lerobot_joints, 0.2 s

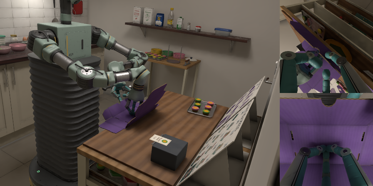R joints 69 4 -70 63 113 -125 39, 539 -2 847, -13 -1 -99, 49 87 -7, 0, tips 0 -9 145, 6 3 144, -6 3 144. L joints 62 38 -96 136 36 -85 97, 437 36 875, 62 -44 -65, -53 37 -76, 12, tips 0 5 149, 16 -9 108, -16 -9 108. Torso joints 366. Base. Camera 1183 -1054 1454, -47 81 -37, 85 53 8
{"right_j1.pos": 69.0, "right_j2.pos": 3.6, "right_j3.pos": -70.2, "right_j4.pos": 63.2, "right_j5.pos": 112.9, "right_j6.pos": -125.4, "right_j7.pos": 39.0, "right_grip.pos": 0, "right_thumb_x.pos": 0.0, "right_thumb_y.pos": -9.0, "right_thumb_z.pos": 144.7, "right_index_x.pos": 6.2, "right_index_y.pos": 3.1, "right_index_z.pos": 144.4, "right_middle_x.pos": -5.9, "right_middle_y.pos": 2.7, "right_middle_z.pos": 144.0, "left_j1.pos": 61.7, "left_j2.pos": 37.8, "left_j3.pos": -95.8, "left_j4.pos": 136.4, "left_j5.pos": 35.7, "left_j6.pos": -84.7, "left_j7.pos": 97.0, "left_grip.pos": 9, "left_thumb_x.pos": 0.0, "left_thumb_y.pos": 4.6, "left_thumb_z.pos": 148.8, "left_index_x.pos": 16.5, "left_index_y.pos": -9.5, "left_index_z.pos": 108.2, "left_middle_x.pos": -16.0, "left_middle_y.pos": -9.4, "left_middle_z.pos": 107.9, "t1.pos": 365.9, "forward.pos": 0.0, "left.pos": 0.0, "turn_left.pos": 0.0}

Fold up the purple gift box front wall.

{"right_j1.pos": 67.9, "right_j2.pos": 3.4, "right_j3.pos": -69.9, "right_j4.pos": 62.6, "right_j5.pos": 111.5, "right_j6.pos": -124.3, "right_j7.pos": 37.8, "right_grip.pos": 0, "right_thumb_x.pos": 0.0, "right_thumb_y.pos": -3.0, "right_thumb_z.pos": 142.7, "right_index_x.pos": -0.8, "right_index_y.pos": 0.1, "right_index_z.pos": 140.4, "right_middle_x.pos": 0.1, "right_middle_y.pos": -0.3, "right_middle_z.pos": 141.0, "left_j1.pos": 63.7, "left_j2.pos": 37.9, "left_j3.pos": -95.2, "left_j4.pos": 132.9, "left_j5.pos": 36.6, "left_j6.pos": -80.2, "left_j7.pos": 94.4, "left_grip.pos": 9, "left_thumb_x.pos": 0.0, "left_thumb_y.pos": -6.5, "left_thumb_z.pos": 142.7, "left_index_x.pos": 17.1, "left_index_y.pos": -9.2, "left_index_z.pos": 108.2, "left_middle_x.pos": -16.1, "left_middle_y.pos": -9.4, "left_middle_z.pos": 107.8, "t1.pos": 366.3, "forward.pos": 0.1, "left.pos": 0.1, "turn_left.pos": 0.0}
